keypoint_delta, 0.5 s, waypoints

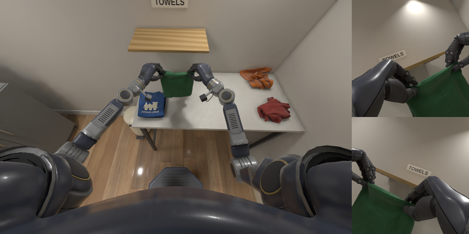R 76 423 514, -55 55 63, -19 -82 54, 3, tips 15 35 125, 20 54 126, 3 53 126, -12 47 121, -28 49 110. L -71 422 514, 56 55 62, -20 82 -54, 1, tips 16 -37 125, 24 -52 126, 3 -53 126, -13 -47 122, -27 -49 110. Base. Head 0 60. Camera 695, 0 87 50, 100 0 0

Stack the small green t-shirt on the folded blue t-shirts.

R499500499500496504502503499t503532486i499480491m502489494r501497498l500500500 L500500500501496502499504498t502468486i495517492m501510495r500500500l500500500 B535610500 E500499
